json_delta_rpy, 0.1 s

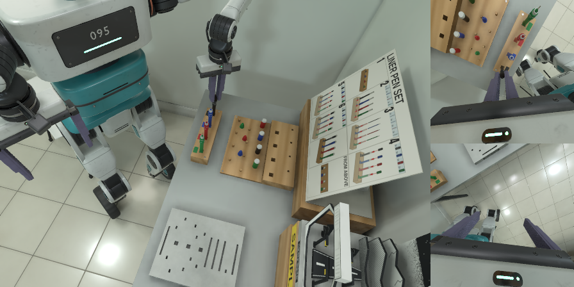R 297 -224 261, 0 0 -100, 0 -100 0, 128. L 288 272 133, 0 0 -100, -35 -94 0, 14. Base. Camera 747 -195 817, -38 41 -83, 66 75 7

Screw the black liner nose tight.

{"left": {"grip": 0.22}}
